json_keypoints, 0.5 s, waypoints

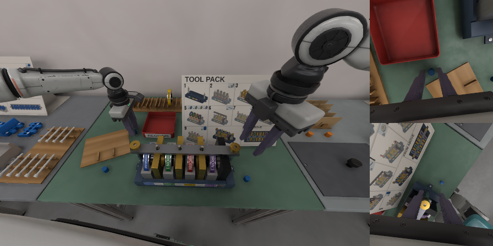R 387 -142 176, 0 0 -100, -86 -51 0, 47. L 494 322 26, 0 0 -100, -99 -14 0, 36. Base. Head 10 46. Camera 150 14 476, 69 12 -72, 17 -99 0
{"right": {"points": [386.7, -142.2, 295.6, 416.0, -125.2, 175.7, 358.5, -159.3, 175.4]}, "left": {"points": [493.8, 321.6, 145.7, 466.1, 317.7, 25.7, 521.4, 325.6, 25.6]}, "base": [0.0, 0.0, 0.000], "head": [0.170, 0.801]}

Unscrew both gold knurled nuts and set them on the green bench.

{"right": {"points": [386.5, -142.3, 295.6, 415.8, -125.3, 175.8, 358.3, -159.4, 175.5]}, "left": {"points": [487.0, 318.0, 290.6, 460.4, 325.5, 170.6, 513.9, 309.6, 170.7]}, "head": [0.169, 0.800]}
